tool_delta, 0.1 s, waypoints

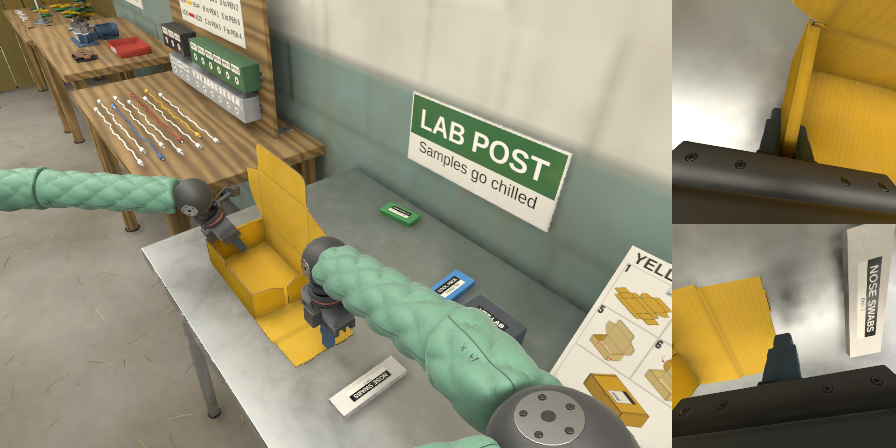R -23 739 622, 0 100 0, 60 0 -80, 0. L -262 764 966, 36 90 26, 59 1 -81, 9. Base. Camera 787, -1 59 81, 100 1 0

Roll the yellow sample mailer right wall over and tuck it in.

R500502528500500502501 L498499515500506498498 B500500500
